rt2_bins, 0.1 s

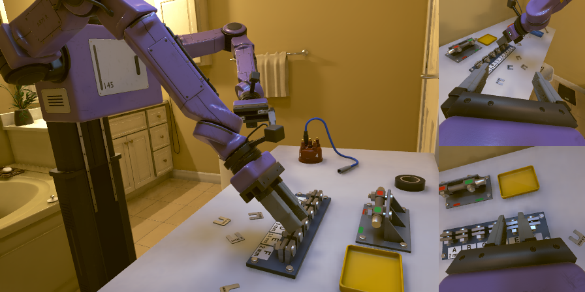R 682 -194 58, 67 -1 -75, -2 -100 0, 27. L 507 42 155, 39 -84 -37, -91 -42 -1, 94. Camera 827 -672 328, -49 83 -26, 87 49 -9

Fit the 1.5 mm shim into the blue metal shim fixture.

0 128 128 127 128 128 128 255 128 128 128 128 128 128 0
